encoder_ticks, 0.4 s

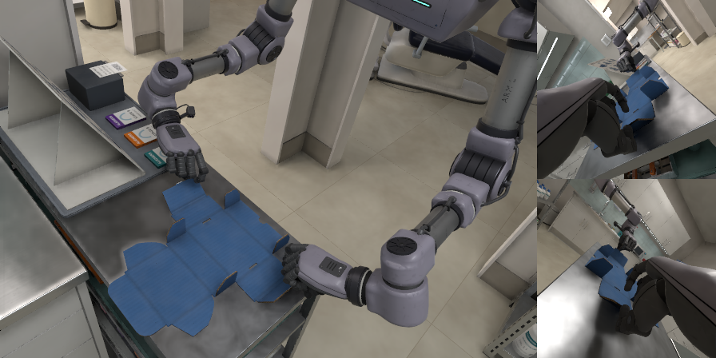R joints -2 17 95 79 -76 -89, 411 -176 42, 21 41 -89, 11 89 44, 13, tips 16 27 107, 23 67 109, 5 43 74, -11 40 66, -27 38 59. L joints 0 12 94 75 -79 -89, 418 149 42, 19 -42 -89, -8 89 -44, 12, tips 15 -28 107, 23 -67 110, 5 -43 74, -11 -40 66, -27 -38 59. Torso joints 658. Base. Camera 825 343 697, -59 -43 -68, -69 71 15
2027,2238,3126,2948,1178,1033,13,16,27,107,23,67,109,5,43,74,-11,40,66,-27,38,59,2052,2189,3112,2901,1144,1032,12,15,-28,107,23,-67,110,5,-43,74,-11,-40,66,-27,-38,59,658,0,0,2048

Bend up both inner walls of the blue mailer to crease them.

2025,2199,3145,2801,1166,1075,10,17,29,108,23,67,109,5,43,74,-11,40,66,-27,37,60,2049,2150,3129,2756,1134,1064,10,16,-29,108,23,-66,110,5,-43,75,-11,-40,67,-27,-38,59,658,0,0,2048
